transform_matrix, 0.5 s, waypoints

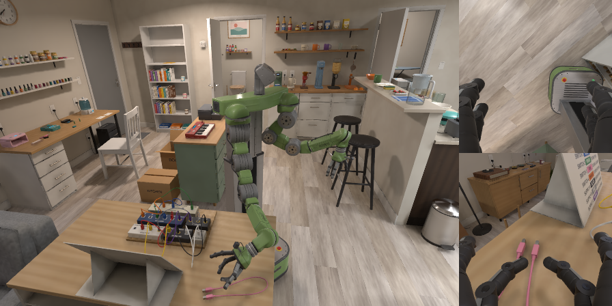R 485 -612 862, -20 -89 -41, -97 22 0, 126, tips 18 -83 142, 18 82 143, -18 18 146, -18 -18 146. L 363 384 941, 0 0 -100, 0 -100 0, 126, tips 18 74 147, 18 -74 147, -18 -74 147, -18 74 147. Base. Camera 1138 -990 1775, -74 51 -43, 58 81 -4
right matrix: -0.088 -0.975 -0.204 0.485 -0.400 0.223 -0.889 -0.612 0.912 0.003 -0.409 0.862; gripper: 0.126; thumb: 0.018 -0.083 0.142; index: 0.018 0.082 0.143; middle: -0.018 0.018 0.146; ring: -0.018 -0.018 0.146
left matrix: 1.000 -0.001 -0.001 0.363 -0.001 -1.000 0.000 0.384 -0.001 0.000 -1.000 0.941; gripper: 0.126; thumb: 0.018 0.074 0.147; index: 0.018 -0.074 0.147; middle: -0.018 -0.074 0.147; ring: -0.018 0.074 0.147
base: 0.000 0.000 0.000

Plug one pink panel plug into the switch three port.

right matrix: -0.093 -0.973 -0.212 0.484 -0.391 0.231 -0.891 -0.625 0.915 0.000 -0.402 0.850; ring: -0.018 -0.018 0.147
left matrix: 1.000 -0.001 -0.001 0.363 -0.001 -1.000 0.000 0.385 -0.001 0.000 -1.000 0.941
